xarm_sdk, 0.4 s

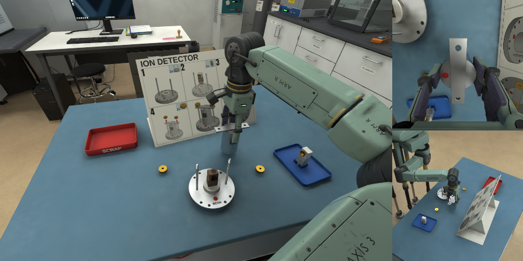R 677 -192 102, 0 0 -100, 100 7 0, 53. Base. Head -9 40. Camera 240 -13 490, 76 -11 -64, -15 -99 0
arm.set_servo_cartesian([677.4, -191.7, 102.2, 179.8, 0.0, 94.0])
arm.set_gripper_position(379)
base.move(0.0, 0.0, 0.0)
head.move(-8.6, 40.0)

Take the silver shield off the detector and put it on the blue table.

arm.set_servo_cartesian([676.8, -192.6, 78.8, 180.0, 0.0, 94.0])
arm.set_gripper_position(314)
base.move(-0.1, -0.1, 0.0)
head.move(-8.5, 40.0)
